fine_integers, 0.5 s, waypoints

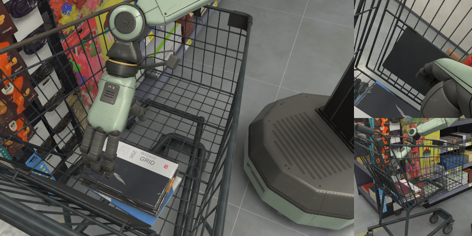R 770 34 668, -2 4 -100, 70 71 1, 115, tips 19 -26 141, 28 138 142, 5 137 143, -17 138 138. Camera 793 431 1227, -22 -59 -78, -94 35 0
76992,3427,66758,-11748,-28771,-417,11520,1912,-2560,14060,2772,13770,14222,498,13738,14280,-1666,13832,13839

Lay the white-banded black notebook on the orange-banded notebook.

done
